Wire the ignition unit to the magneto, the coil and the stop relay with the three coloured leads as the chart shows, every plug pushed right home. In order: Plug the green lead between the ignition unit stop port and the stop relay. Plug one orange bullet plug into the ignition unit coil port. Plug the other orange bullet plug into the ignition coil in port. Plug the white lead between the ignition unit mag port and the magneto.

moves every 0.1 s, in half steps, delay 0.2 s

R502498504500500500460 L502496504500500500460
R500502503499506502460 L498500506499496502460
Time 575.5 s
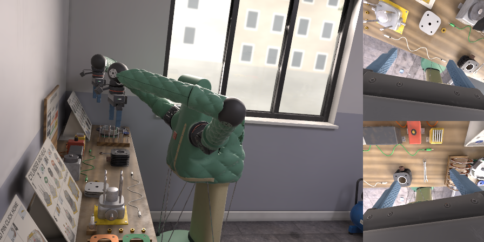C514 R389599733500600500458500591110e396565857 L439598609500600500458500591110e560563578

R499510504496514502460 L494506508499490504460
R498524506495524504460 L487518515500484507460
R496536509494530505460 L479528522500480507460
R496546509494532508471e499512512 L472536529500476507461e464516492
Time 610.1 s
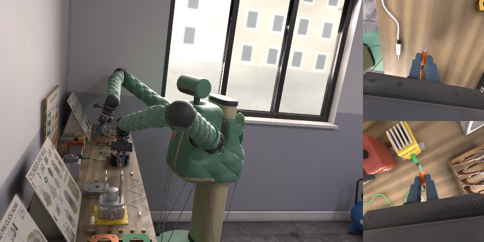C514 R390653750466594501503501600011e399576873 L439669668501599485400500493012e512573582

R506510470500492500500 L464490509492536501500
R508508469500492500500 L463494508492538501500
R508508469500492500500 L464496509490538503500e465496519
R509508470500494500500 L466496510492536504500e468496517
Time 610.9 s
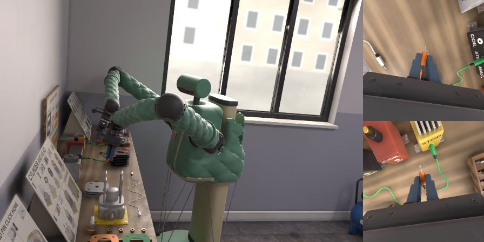C514 R392658737466594498494500600011e393573859 L423665672488596475411501545012e500568590

R506508470500494500500 L464496509493538507500e482510505
R508508469500494500500 L464496509494538508500e483512503
R508510469500492500500 L464496509495538507500
R506510470498492499500 L463496508495536507500
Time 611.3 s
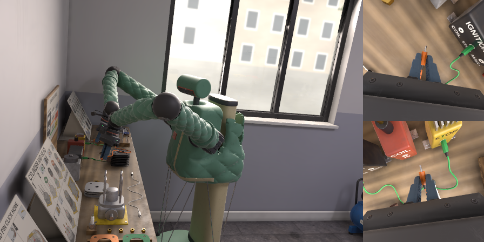C514 R393661731467594496489500599011e391573852 L415665674478594475427500568012e497568592

R505514469498494499500 L461500507494536508500
R497518473499494502500e487508464 L461508507496536509500
R489524478499494502500 L463514503497536508500
R485526482500494500500 L468520500497536508500e494528488
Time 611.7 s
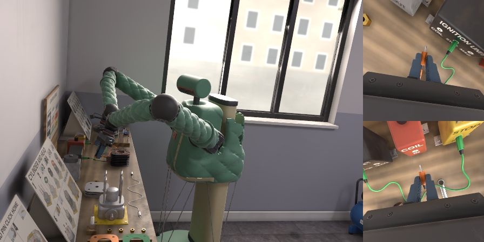C514 R393664724467594494484501599011e388573846 L407665675467592479447500585012e495570591

R484524488500494500500 L472520498497536508500e498528486
R487516494500494500500 L482516497499530509500e503528485
R492508497499496502500 L491508499500522507500
R497502500 L499502502500512503500
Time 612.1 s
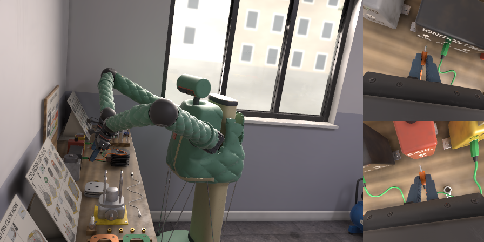C514 R390670721467594493479501598011e386575841 L400670675458590487471500596012e494574589

L502498501
R502498501
hold
hold
hold
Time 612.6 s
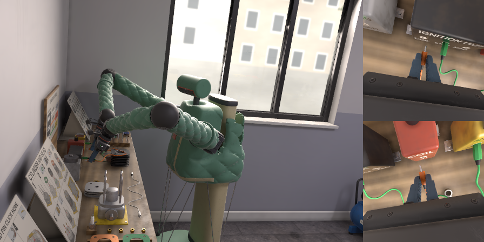C514 R389671721467594492478501598011e385576842 L399670675455589490478500598012e496576587

hold
L503498502
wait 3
R495496507 L497498493
R490496510500498503500 L493498485
R488496511 L490498486
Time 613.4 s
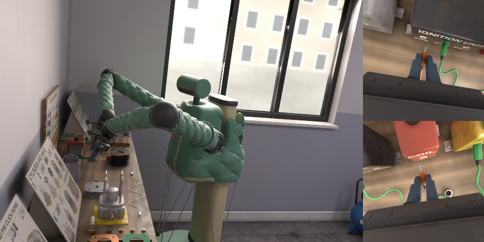C514 R389671720467594492478501598011e385576842 L399671675455589490478500598012e496576588

R491496506 L491496489
R489496502 L490496493
R487498498 L488498496
R485498497 L485498497
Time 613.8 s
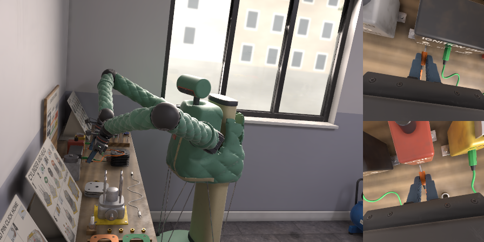C514 R386671722466594492477500597011e386577844 L397671672455589490478500598012e497577587

R479498495 L481498496
R471498492 L478498497500500500500
R464498492 L476498495
R466500493 L479498495
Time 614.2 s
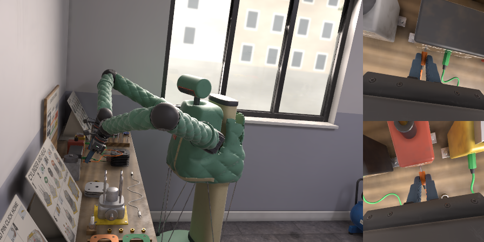C514 R385670722468594492477500597011e385578844 L394671672456589490478500598012e495578587

hold
hold
hold
R491498499e499496494 L496498499
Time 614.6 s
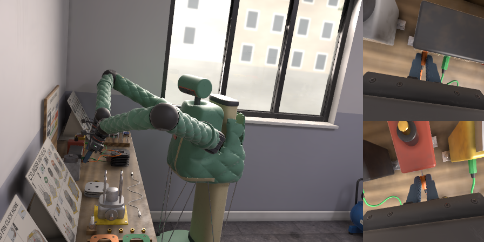C514 R383670722468595492477500597012e385579844 L392671671457590491478500598012e494579588

R500498500e501494496 L502498501
R502498501 L504498501
R502498501
hold
